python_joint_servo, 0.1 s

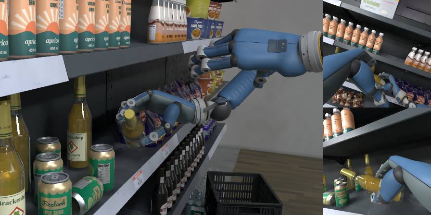R joints 91 15 63 80 -25 38 -11, 892 156 110, 43 73 -52, 83 -9 56, 62, tips 26 27 198, 37 115 200, 7 114 199, -22 113 194. L joints 160 69 23 145 18 43 -29, 609 231 318, 52 -67 -54, -86 -43 -29, 154, tips 26 17 196, 37 -167 199, 7 -168 200, -22 -169 194. Torso joints 438. Camera 493 1281 426, 26 -94 -20, -96 -28 5
right.servo_j([1.581, 0.260, 1.100, 1.405, -0.435, 0.659, -0.186])
right.gripper.move(0.062)
right.move_thumb(0.026, 0.027, 0.198)
right.move_index(0.037, 0.115, 0.200)
right.move_middle(0.007, 0.114, 0.199)
right.move_ring(-0.022, 0.113, 0.194)
left.servo_j([2.798, 1.207, 0.403, 2.534, 0.322, 0.754, -0.506])
left.gripper.move(0.154)
left.move_thumb(0.026, 0.017, 0.196)
left.move_index(0.037, -0.167, 0.199)
left.move_middle(0.007, -0.168, 0.200)
left.move_ring(-0.022, -0.169, 0.194)
torso.move(0.438)

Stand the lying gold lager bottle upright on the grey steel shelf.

right.servo_j([1.455, 0.256, 1.200, 1.382, -0.595, 0.807, -0.058])
right.gripper.move(0.047)
right.move_thumb(0.029, 0.057, 0.193)
right.move_index(0.036, 0.100, 0.197)
right.move_middle(0.007, 0.107, 0.197)
right.move_ring(-0.021, 0.109, 0.193)
left.servo_j([2.798, 1.207, 0.403, 2.535, 0.321, 0.758, -0.506])
